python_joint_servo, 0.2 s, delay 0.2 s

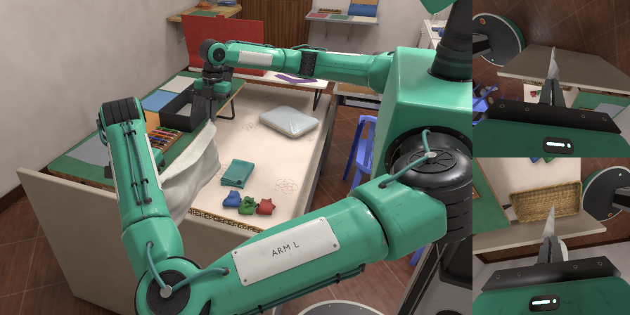R joints 75 37 -66 91 84 -98 -39, 645 -184 625, 0 15 -99, -100 0 0, 4. L joints 70 38 -58 93 80 -103 -41, 638 207 629, 1 -14 -99, 100 0 1, 4. Torso joints 760. Base. Camera 214 708 1150, 30 -77 -57, -93 -36 0
right.servo_j([1.312, 0.645, -1.153, 1.581, 1.459, -1.709, -0.682])
right.gripper.move(0.004)
left.servo_j([1.228, 0.666, -1.020, 1.619, 1.394, -1.792, -0.713])
left.gripper.move(0.004)
torso.move(0.760)
base.move(0.000, 0.000, 0.000)

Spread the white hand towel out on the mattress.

right.servo_j([1.298, 0.648, -1.158, 1.582, 1.449, -1.696, -0.686])
left.servo_j([1.214, 0.668, -1.025, 1.618, 1.383, -1.776, -0.720])
torso.move(0.806)
